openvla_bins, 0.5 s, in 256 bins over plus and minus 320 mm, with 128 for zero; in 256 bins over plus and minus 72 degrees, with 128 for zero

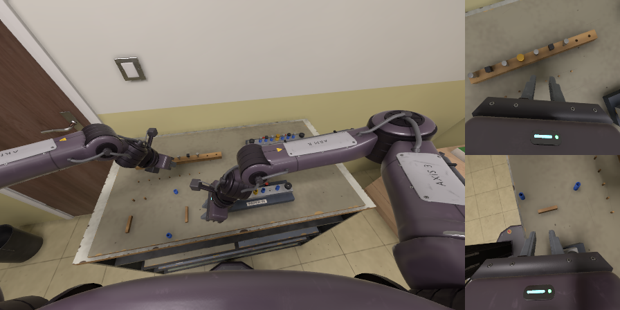R -92 190 525, -50 56 66, -1 -77 64, 27. L -259 35 640, 14 19 97, 96 20 -17, 27. Base. Head -2 50. Camera 623, 0 -64 -77

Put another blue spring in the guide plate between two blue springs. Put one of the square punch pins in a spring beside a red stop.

85 149 123 127 133 134 62 85 117 146 128 104 100 62 128 128 128 128 128
